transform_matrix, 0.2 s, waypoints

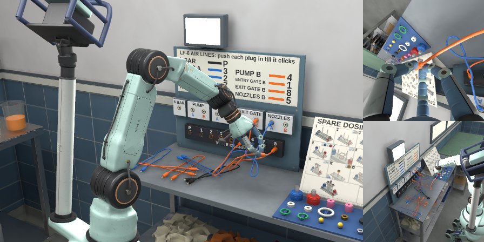R 501 -149 1050, 30 -49 -82, 85 53 0, 5, tips 0 -21 145, 3 2 146, -6 1 148. Base. Camera -728 -995 1677, 67 67 -32, 70 -71 -3
matrix: -0.430 0.850 0.304 0.501 0.694 0.527 -0.492 -0.149 -0.578 -0.001 -0.816 1.050; gripper: 0.005; thumb: 0.000 -0.021 0.145; index: 0.003 0.002 0.146; middle: -0.006 0.001 0.148
base: 0.000 0.000 0.000

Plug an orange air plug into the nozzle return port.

matrix: -0.609 0.672 0.422 0.521 0.551 0.741 -0.384 -0.147 -0.571 -0.001 -0.821 1.071; gripper: 0.026; thumb: 0.000 0.001 0.133; index: -0.027 -0.016 0.118; middle: 0.027 -0.016 0.118
